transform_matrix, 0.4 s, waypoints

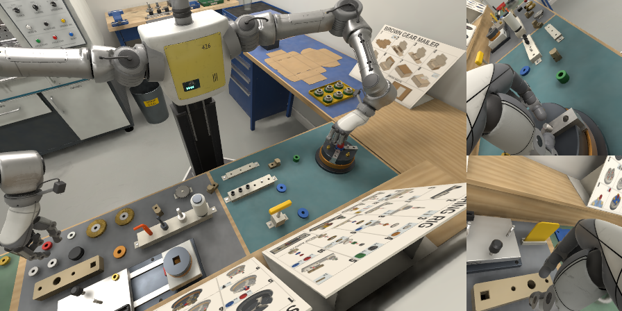R 474 -614 170, 0 1 -100, 71 -70 0, 10, tips 16 33 135, 17 71 136, 7 47 81, -11 43 71. L 534 393 86, 0 -5 -100, 5 100 -5, 9, tips 17 -33 121, 18 -68 123, 7 -47 76, -10 -44 68. Camera 897 -240 732, -60 27 -75, 47 88 -6
right matrix: 0.705 0.709 0.005 0.474 0.709 -0.705 0.008 -0.614 0.009 -0.002 -1.000 0.170; gripper: 0.010; thumb: 0.016 0.033 0.135; index: 0.017 0.071 0.136; middle: 0.007 0.047 0.081; ring: -0.011 0.043 0.071
left matrix: -0.999 0.052 0.004 0.534 0.052 0.998 -0.047 0.393 -0.006 -0.047 -0.999 0.086; gripper: 0.009; thumb: 0.017 -0.033 0.121; index: 0.018 -0.068 0.123; middle: 0.007 -0.047 0.076; ring: -0.010 -0.044 0.068

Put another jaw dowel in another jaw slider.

right matrix: 0.698 0.716 0.002 0.474 0.716 -0.698 0.005 -0.614 0.005 -0.002 -1.000 0.170; gripper: 0.012; thumb: 0.016 0.033 0.134; index: 0.017 0.072 0.136
left matrix: -0.999 0.052 -0.002 0.534 0.052 0.998 -0.041 0.394 0.000 -0.041 -0.999 0.088; gripper: 0.011; thumb: 0.017 -0.031 0.123; middle: 0.007 -0.047 0.078; ring: -0.011 -0.043 0.071
